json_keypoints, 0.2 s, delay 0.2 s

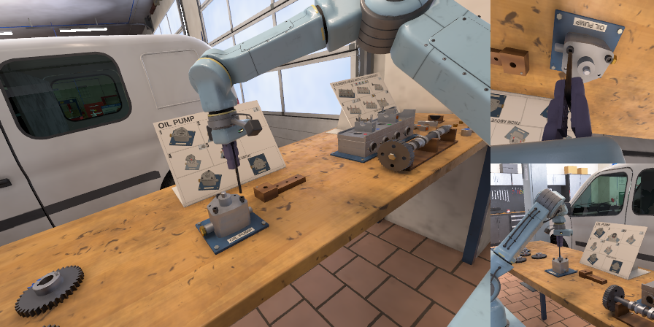R 559 234 176, -4 -1 -100, -41 91 1, 5. Base. Camera 109 434 351, 83 -43 -35, -50 -85 -16
{"arm": {"points": [563.6, 235.2, 295.5, 564.4, 222.9, 175.5, 554.0, 245.7, 175.7]}, "base": [0.0, 0.0, 0.000]}

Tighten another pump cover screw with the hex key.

{"arm": {"points": [565.2, 237.3, 286.3, 564.7, 226.3, 166.4, 556.4, 244.5, 166.4]}, "base": [0.0, -0.1, 0.000]}
